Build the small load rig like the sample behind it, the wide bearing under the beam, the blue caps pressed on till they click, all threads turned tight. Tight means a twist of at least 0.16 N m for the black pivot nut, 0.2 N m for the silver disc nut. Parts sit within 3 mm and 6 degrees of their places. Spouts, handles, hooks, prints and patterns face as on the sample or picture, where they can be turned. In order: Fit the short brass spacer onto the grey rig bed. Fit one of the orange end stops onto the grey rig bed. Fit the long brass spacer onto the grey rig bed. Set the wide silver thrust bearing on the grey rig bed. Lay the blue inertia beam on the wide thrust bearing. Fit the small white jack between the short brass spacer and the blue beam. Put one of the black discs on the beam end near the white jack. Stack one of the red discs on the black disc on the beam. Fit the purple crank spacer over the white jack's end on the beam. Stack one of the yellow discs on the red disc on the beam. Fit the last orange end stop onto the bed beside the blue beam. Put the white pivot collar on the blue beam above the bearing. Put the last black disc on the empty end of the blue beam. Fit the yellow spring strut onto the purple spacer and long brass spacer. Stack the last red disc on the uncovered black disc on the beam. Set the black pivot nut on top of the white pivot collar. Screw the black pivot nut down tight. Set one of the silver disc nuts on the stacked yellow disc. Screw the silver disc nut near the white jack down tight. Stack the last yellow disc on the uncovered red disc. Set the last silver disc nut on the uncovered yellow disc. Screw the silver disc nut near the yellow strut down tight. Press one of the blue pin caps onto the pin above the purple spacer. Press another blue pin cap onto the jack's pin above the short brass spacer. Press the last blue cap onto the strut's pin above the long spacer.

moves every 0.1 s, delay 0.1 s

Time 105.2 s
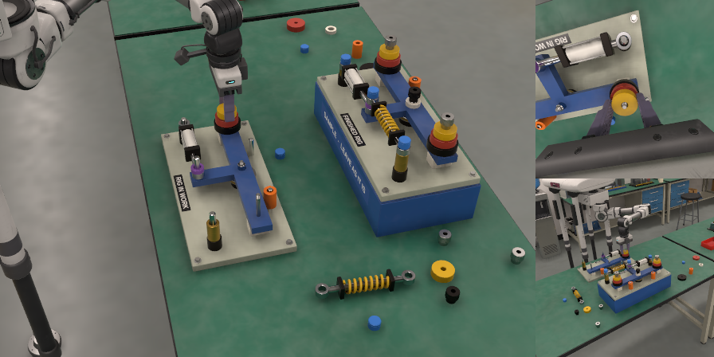C543 R474738560500600501476499597041e414685625

hold
R500500500500500500513
hold
hold
hold
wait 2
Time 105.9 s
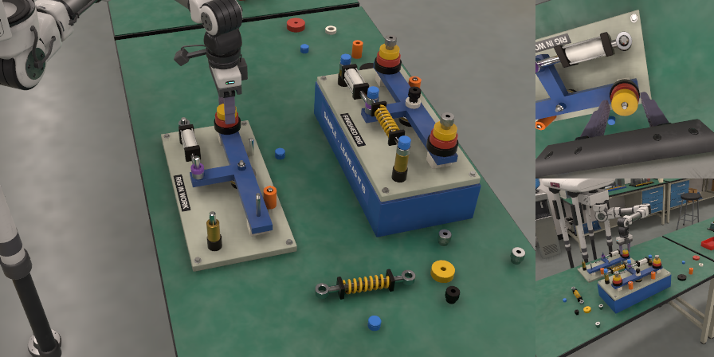C543 R474738560500600501476499597054e414685625

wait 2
R502498501500499500500
R505496502500498500500
R512493504500494500500
R521493508500491500500
R530494514500486500500
R536496520500483500500
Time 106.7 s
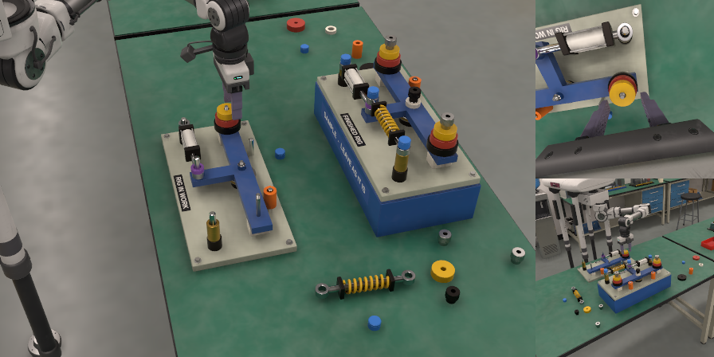C543 R479735561500600501469499595054e415684624

R537497525500481500500
R534498531500480500500
R528498536500480500500
R522498541500480499500
R515498544500480499500e491502505
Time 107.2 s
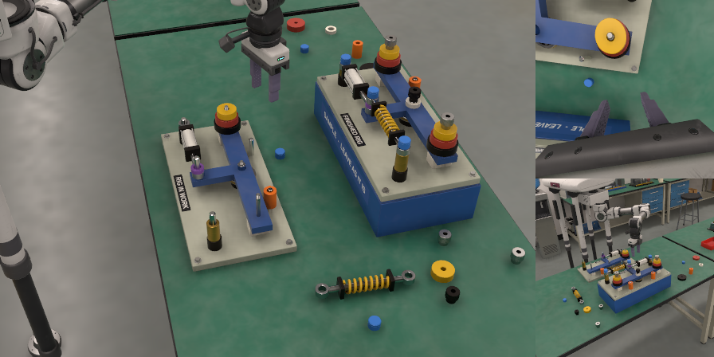C543 R496734575499600500440499580054e420682622

R508498546501481499500e489501506
R502498542501483500500e489501506
R499498537500485500500
R497499527500489500500
R498500518500493500500
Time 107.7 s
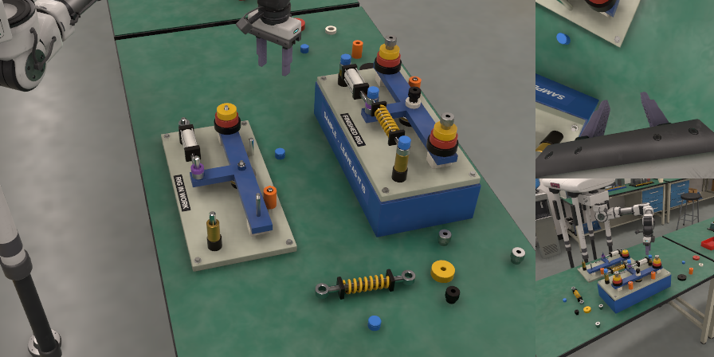C543 R499733596499600501418499557054e415683624

R499500508
hold
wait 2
R500500499500499500500
B504500500
R500500500 B514500500
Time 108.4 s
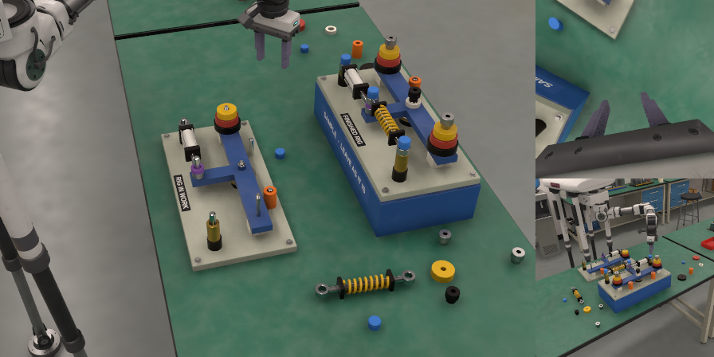C543 R499733601499600500414499552054e413683625

B529500500
B545500500
B556500500
B561500500
R500500500 B561500499
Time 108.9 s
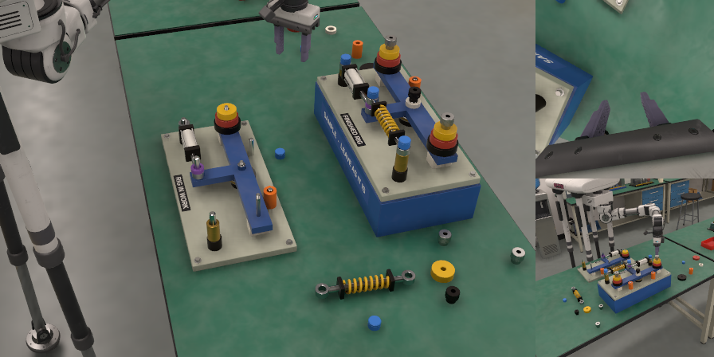C543 R513733609500600501414499551054e427683633

B557499499
B548499500
B534500500
B518500500
hold
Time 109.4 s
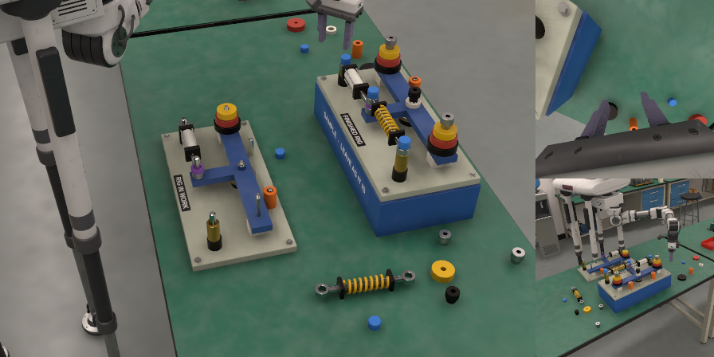C543 R536733621499600500414499551054e451683646

hold
hold
hold
hold
hold
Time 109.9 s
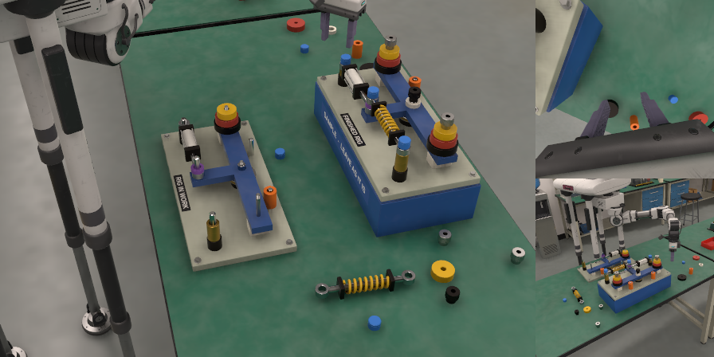C543 R537733622499600500414499551054e451683646

hold
R501498501
R502495504
R506496510
R511500518
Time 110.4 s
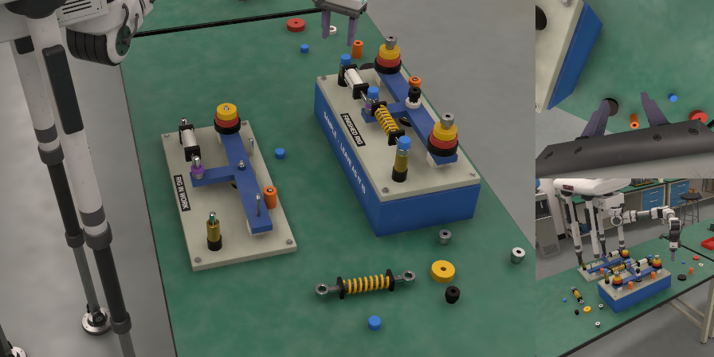C543 R538732623499600500414499551054e452682646

R518508529
R522515537500500500494
R524521542
R524523541
R521524535
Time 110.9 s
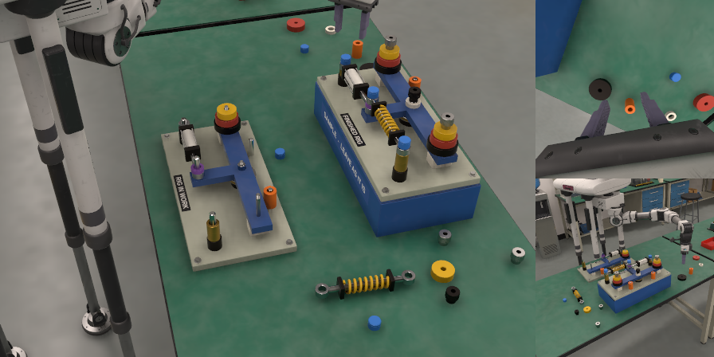C543 R547738639499600500414499551054e457685643

R516522527
R509517516
R504512508
R502506503501500499500
R501502501
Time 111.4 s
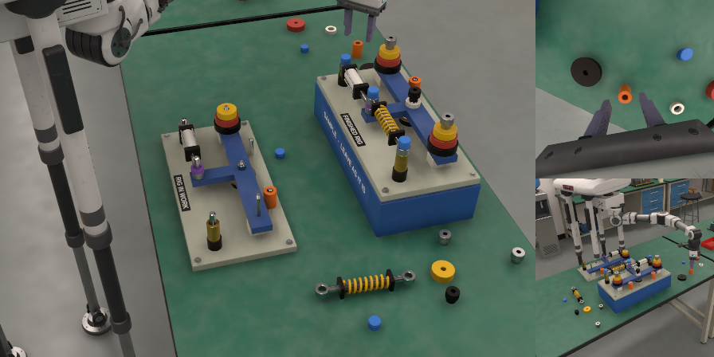C543 R553746649499600500414499551048e464689640

hold
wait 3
R499500499
hold
hold
hold
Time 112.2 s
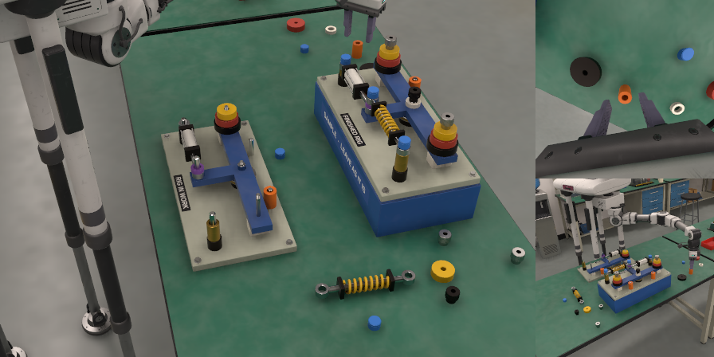C543 R553747649500600501414499551048e464690640

R500502500
R500505500
R500510500
R500514500500500500490
R500515500
R500514500500500500478
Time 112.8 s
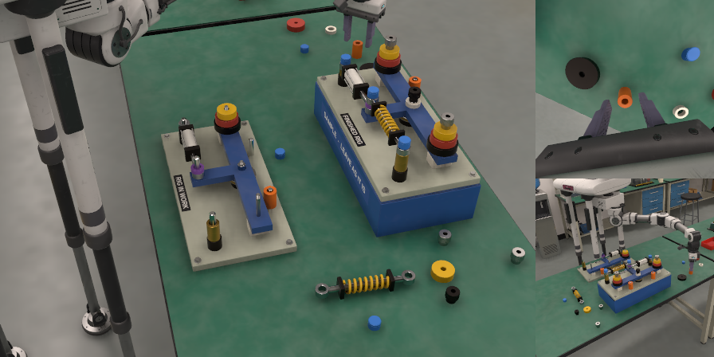C543 R553751649500600501414499551048e464691640

R500510500
R500507500
hold
hold
R500500500500500500474
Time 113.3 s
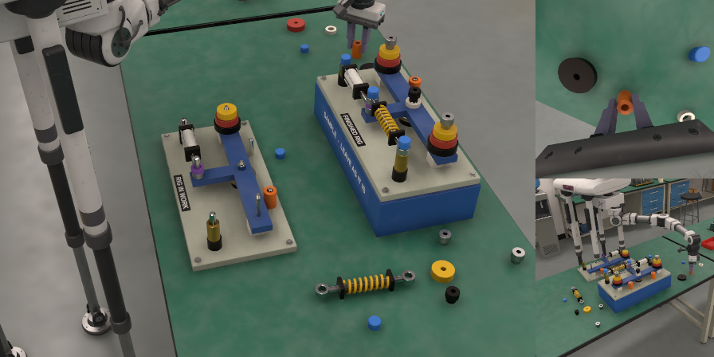C543 R553755649499600501414499551026e464694640

hold
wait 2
R500497500
R499493499
R494488495500502500500
R486485490500504500500
